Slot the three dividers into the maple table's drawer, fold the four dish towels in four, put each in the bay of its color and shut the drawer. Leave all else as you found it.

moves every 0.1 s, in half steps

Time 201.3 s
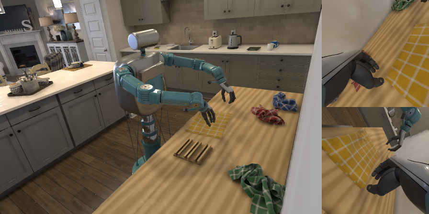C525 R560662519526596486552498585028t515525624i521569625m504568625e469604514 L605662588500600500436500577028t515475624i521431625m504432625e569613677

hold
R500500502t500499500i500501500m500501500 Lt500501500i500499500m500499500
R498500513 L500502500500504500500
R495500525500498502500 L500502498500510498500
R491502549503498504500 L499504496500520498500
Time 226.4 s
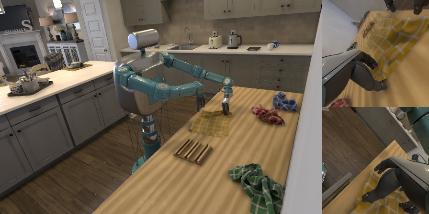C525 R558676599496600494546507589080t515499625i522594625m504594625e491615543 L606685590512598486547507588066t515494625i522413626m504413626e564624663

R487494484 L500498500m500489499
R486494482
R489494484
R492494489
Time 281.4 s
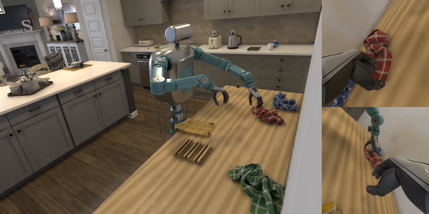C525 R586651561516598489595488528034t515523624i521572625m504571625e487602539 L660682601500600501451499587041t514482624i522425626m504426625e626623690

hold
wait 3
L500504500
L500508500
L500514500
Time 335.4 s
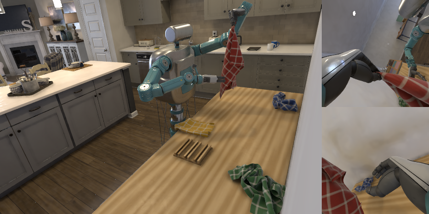C525 R587612575573525564566500425040t515520624i521575625m504574626e466613546 L619535616477573436574556537000t514463626i517449626m503452626e628570686

R518488507500508500500e526524499 L513500493500486500500
R522486506502510500500e535528500 L515500491500482500500
R523486506502512498500e537530501 L514500489500480500500
R523486506500512498500e539530503 L514500489498482500500
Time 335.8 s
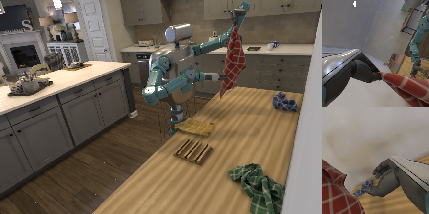C525 R592609576578524559560500420040t515520624i521575625m504574626e473619546 L622535613485573434569556546000t514463626i517449626m503452626e630571688

R522484506500510500500e541528502 L514500489498482500500
R523486506502510500500e544528504 L516500489500480500500
R523486506502510498500 L514498489500480500500
R523486506500510498500 L514498489500482500500
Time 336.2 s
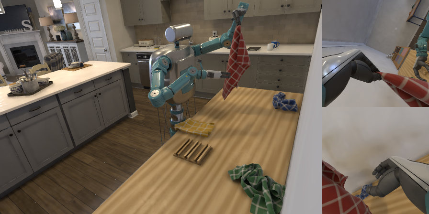C525 R597606577582523553554500416040t515520624i521575625m504574626e482625547 L625535611494573432562556555000t514463626i517449626m503452626e631572690

R523486506500512500500 L514500489500482500500
R523486506500512500500 L514500489500482500500
R522486508502510498500 L514500489500482500500
R522486506502510498500 L514500489500480500500
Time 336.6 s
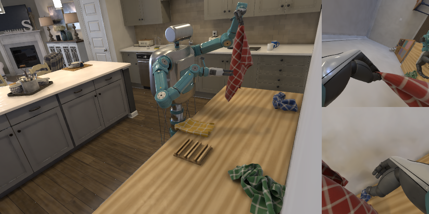C525 R602603578586522547548500412040t515520624i521575625m504574626e492629548 L629535608503573432553556563000t514463626i517449626m503452626e631572692

R523486506500510500500 L514500489498480500500
R523486506500510500500 L516500489500482498500
R524486508500512498500 L516500489500482498500
R523486506502512498500 L514498487500480500500
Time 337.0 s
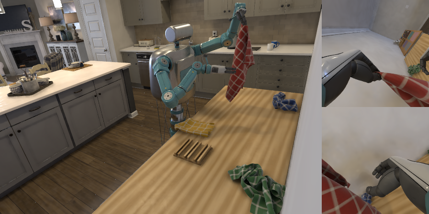C525 R607600579589521539540500408040t515520624i521575625m504574626e503631551 L632535606513573433544556570000t514463626i517449626m503452626e631571693

R523486506502510500500 L514500489500480500500
R523486506500510500500 L514500489500482500500
R523486506500510498500 L514500489500482500500
R522486506500510498500 L514498489500482500500
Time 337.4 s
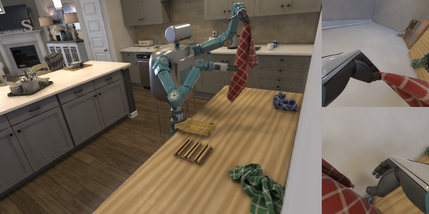C525 R613597580592520533534500406040t515520624i521575625m504574626e512632554 L636535603522573436534556576000t514463626i517449626m503452626e631570693

R520488506502510500500 L512498490498484500500
R515490505502508500500 L509500492498488500500
R511494504 L507502495500492500500
R504498501500502500500
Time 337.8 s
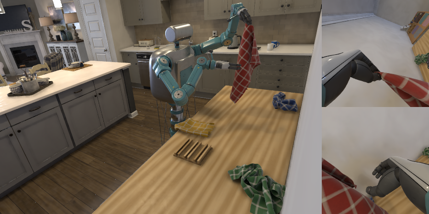C525 R616595581594520529529501404040t515520624i521575625m504574626e519632556 L638535602527573437528556578000t514463626i517449626m503452626e631570693

L500500498500498500500
hold
hold
hold
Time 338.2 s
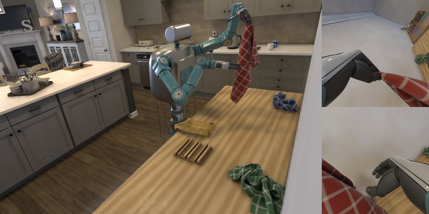C525 R616595581594520528529501404040t515520624i521575625m504574626e519632556 L638535602528573437527556578000t514463626i517449626m503452626e631570693

hold
hold
hold
hold
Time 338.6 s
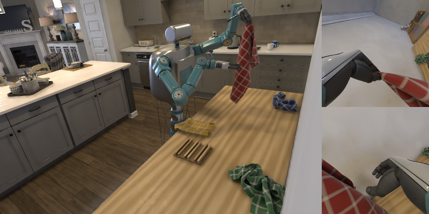C525 R616595581594520528529500404040t515520624i521575625m504574626e519632556 L638535602528573437527556578000t514463626i517449626m503452626e631570693

hold
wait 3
R506498501500498500500t500502500i500499500m500498500
R513498502500494498500t500504500i500496500m500496500e501494494
R521498502500490498500e499492494
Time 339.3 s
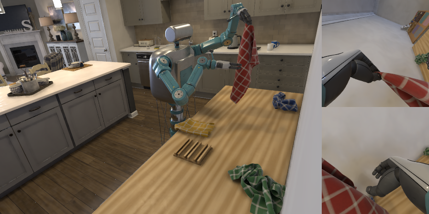C525 R617595581593519530531500405036t515521624i521573625m504572626e519631556 L638535602528573437527556578000t514463626i517449626m503452626e631570693

R529498501502486498500i500499500m500499500e501492496
R533494502501484496500t501507499i500497500m500498499 L500498500
R535496503501482496500t500501500i500500501m500499500
R537496503502482498500t500504499i500497499m500498499
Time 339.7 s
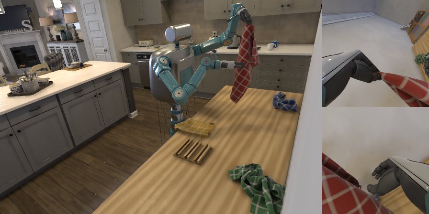C525 R624594582590517541541500409028t515527624i521570625m504570625e520630555 L638535602528573437527556578000t514463626i517449626m503452626e631570693

R535496503502484498500t500497500i500500501m500501500
R533496504502486498500i500501500m500501500
R529498505502490498500i500501501
R527498505500494498500t500498501
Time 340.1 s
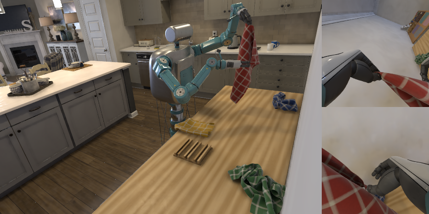C525 R631593583585515550550500414031t515524624i521571626m504570625e523628556 L638535602528573437527556578000t514463626i517449626m503452626e631570693

R525498505
R523498504i500500499
R521498504
R521498504
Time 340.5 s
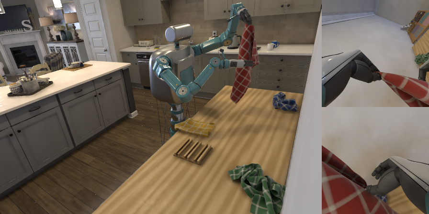C525 R636593584585515551551500414032t515523625i521570625m504570625e527627557 L638535602528573437527556578000t514463626i517449626m503452626e631570693

R519500504
R515500503
R509500502
R504500501
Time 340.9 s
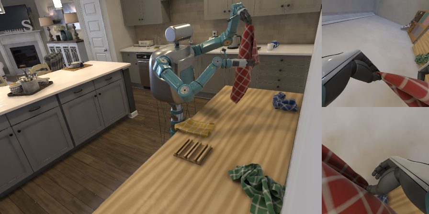C525 R639593585585515551551500414032t515523625i521570625m504570625e530627559 L638535602528573437527556578000t514463626i517449626m503452626e631570693

hold
hold
hold
hold
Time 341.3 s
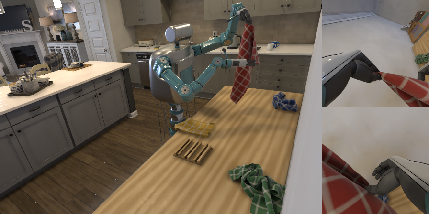C525 R639593585585515551551500414032t515523625i521570625m504570625e530627559 L638535602528573437527556578000t514463626i517449626m503452626e631570693

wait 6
R502500502
R504500501
R509500502e506492499
R513500506
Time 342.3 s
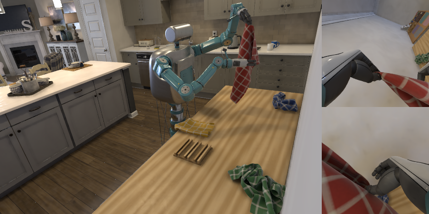C525 R640593585585515551551500414032t515523625i521570625m504570625e530626559 L638535602528573437527556578000t514463626i517449626m503452626e631570693

R515500505
R515500505
R517500503
R517500503
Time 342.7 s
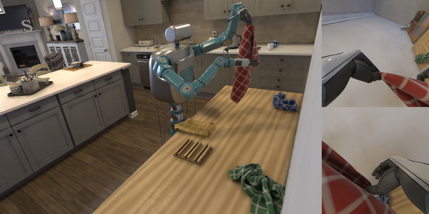C525 R644593586585515551551500414032t515523625i521570625m504570625e533625561 L638535602528573437527556578000t514463626i517449626m503452626e631570693

R516500501
R514500499
R510502500
R508502500
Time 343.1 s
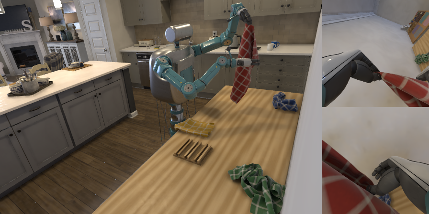C525 R647593586585515551551500414032t515523625i521570625m504570625e535625562 L638535602528573437527556578000t514463626i517449626m503452626e631570693

hold
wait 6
Rt500506499i500497500m500496500
hold
Rt500505500i500497500m500495500
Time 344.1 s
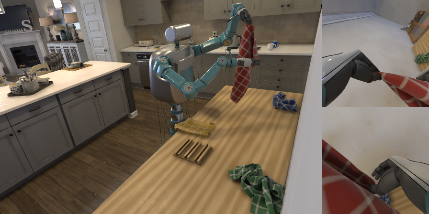C525 R647593586585515551551500414026t515527624i521568625m504568625e536625562 L638535602528573437527556578000t514463626i517449626m503452626e631570693

Rt500503500i500497500m500495500
Rt500503500i500497500m500495500
Rt500503500i500496500m500495500
Rt500503500m500495500
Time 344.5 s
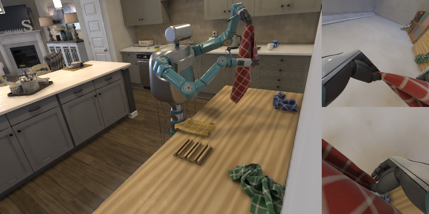C525 R647593586585515551551500414018t515531624i521565625m504562625e536625562 L638535602528573437527556578000t514463626i517449626m503452626e631570693

Rt500503500i500496500m500495500
Rt500504500i500496500m500495500
Rm500495500
Rt500504500i500496500m500495500
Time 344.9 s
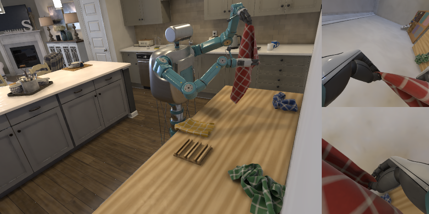C525 R647593586585515551551500414008t516535624i521560625m504556625e536625562 L638535602528573437527556578000t514463626i517449626m503452626e631570693

Rt499504500i500496500m500495500
Rt499504500i500496500m500495500
Rt500504500i500496500m500495500
Rt500504500i500496500m500495500
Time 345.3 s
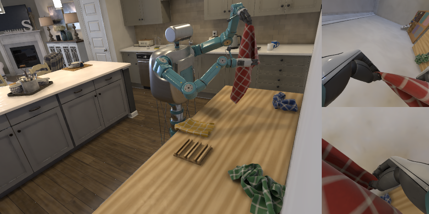C525 R647593586585515551551500414000t515538625i521556625m504550626e536625562 L638535602528573437527556578000t514463626i517449626m503452626e631570693

Rt500505500i500495500
Ri500494500
Rt500503499i500493499
Rt500505498
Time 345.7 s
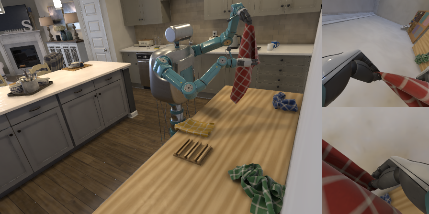C525 R647593586585515551551500414000t515536626i522553627m504549627e536625562 L638535602528573437527556578000t514463626i517449626m503452626e631570693

Rt501514496i499492497m501495497
Rt502522492i498489495m501492495
Rt503528489i498485493m501490494
R502500502
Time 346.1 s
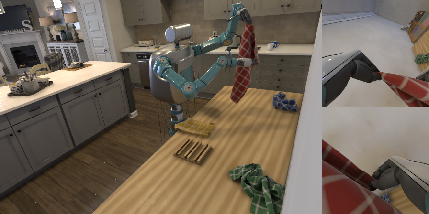C525 R647593586585515551551500414000t515538625i520552626m504550627e536625562 L638535602528573437527556578000t514463626i517449626m503452626e631570693

R505500503
hold
R502500502
hold
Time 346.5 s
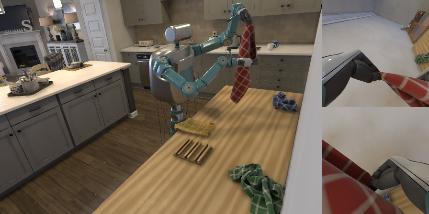C525 R648593587585515551551500414000t515539625i520553626m505550627e536625563 L638535602528573437527556578000t514463626i517449626m503452626e631570693

R500500502
hold
hold
hold
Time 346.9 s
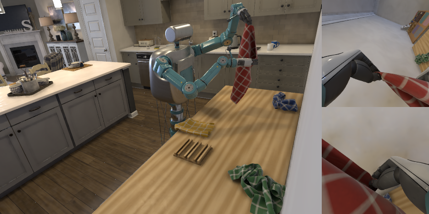C525 R648593587585515551551500414000t515539625i520553626m505550627e536625563 L638535602528573437527556578000t514463626i517449626m503452626e631570693

hold
hold
hold
hold
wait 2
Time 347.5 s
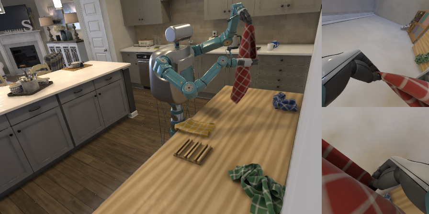C525 R648593587585515551551500414000t515539625i520553626m505550627e536625563 L638535602528573437527556578000t514463626i517449626m503452626e631570693

hold
hold
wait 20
R497498496498500502500 L502502500500498500500
R494496491493500503500 L504504501500496500500
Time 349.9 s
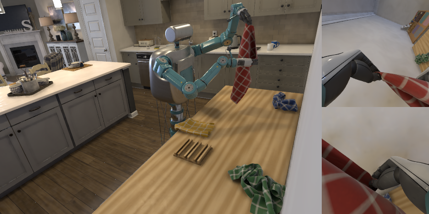C525 R648593587585515551551500414000t515539625i520553626m505550627e536624562 L638535602528573437527556578000t514463626i517449626m503452626e631570693

R491492483485500505500 L508508500500492502500
R485490476479498506500 L513510502499490504500
R483488475475498509500 L515512501499488504500
R483488473473500509500e482460469 L515514501498486502500e505504515
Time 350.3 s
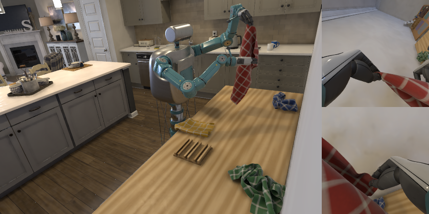C525 R645592583584525549552492415000t515539625i520553626m505550627e534619558 L640537602530573439522557579000t514463626i517449626m503452626e632571695

R483488473473500509500 L516512501498484502500
R482486471473500509500 L516510501497486505500
R483486473473498509500 L515514501497486505500
R483486475473498509500 L516514501499486504500
